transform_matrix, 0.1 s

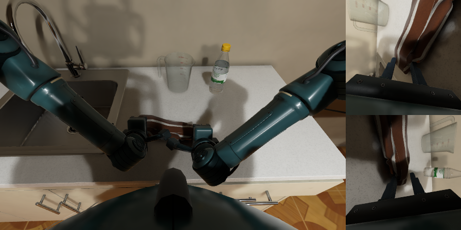R 430 -80 952, 82 0 -57, 57 0 82, 36. L 465 102 949, 82 -1 -57, -57 0 -82, 39. Base. Head 0 48. Camera 108 0 1403, 67 0 -74, 0 -100 0
right matrix: 0.000 0.575 0.818 0.430 1.000 0.000 0.000 -0.080 0.000 0.818 -0.575 0.952; gripper: 0.036
left matrix: -0.006 -0.569 0.823 0.465 -1.000 0.001 -0.006 0.102 0.003 -0.823 -0.569 0.949; gripper: 0.039
base: 0.000 0.000 0.000
head: 0.002 0.838

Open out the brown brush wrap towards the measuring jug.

right matrix: -0.001 0.574 0.819 0.431 1.000 0.000 0.000 -0.080 0.000 0.819 -0.574 0.952
left matrix: -0.006 -0.569 0.822 0.464 -1.000 0.001 -0.006 0.104 0.003 -0.822 -0.569 0.951; gripper: 0.036
head: 0.002 0.836
